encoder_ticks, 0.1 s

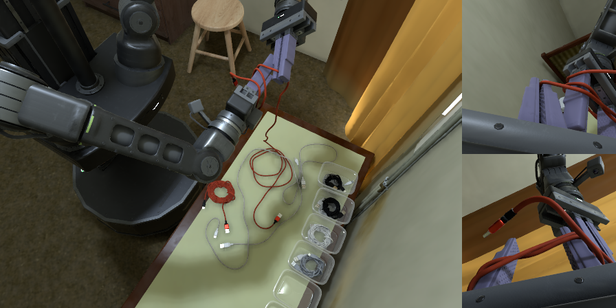R joints -3 32 7 102 87 71 -33, 527 115 512, 4 99 15, 18 -15 97, 60. L joints 46 15 48 99 57 56 33, 574 68 565, 36 -92 -16, -71 -16 -69, 4. Torso joints 370. Camera 719 -361 1045, -25 41 -87, 86 52 0
2008,2413,2126,3209,3038,2855,1677,60,2576,2215,2595,3176,2695,2690,2418,4,370

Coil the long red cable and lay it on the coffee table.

2034,2446,2163,3167,2969,2882,1701,60,2532,2292,2566,3103,2642,2730,2582,20,370
